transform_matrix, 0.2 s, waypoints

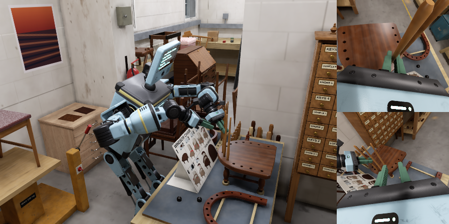R 578 -280 1205, 67 55 -50, 63 -77 -1, 30. L 608 -55 1076, 69 -33 -65, -44 -90 0, 9. Base. Camera 890 -1379 1755, -40 83 -39, 91 42 -2
right matrix: 0.392 0.632 0.668 0.578 0.312 -0.775 0.550 -0.280 0.865 -0.007 -0.501 1.205; gripper: 0.030
left matrix: 0.581 -0.438 0.686 0.608 -0.285 -0.899 -0.332 -0.055 0.762 -0.002 -0.647 1.076; gripper: 0.009
base: 0.000 0.000 0.000

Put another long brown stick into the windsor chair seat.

right matrix: 0.394 0.633 0.666 0.578 0.315 -0.774 0.549 -0.280 0.863 -0.006 -0.505 1.206
left matrix: 0.574 -0.446 0.687 0.607 -0.286 -0.895 -0.342 -0.055 0.767 0.000 -0.642 1.071; gripper: 0.000
base: -0.001 0.000 0.000
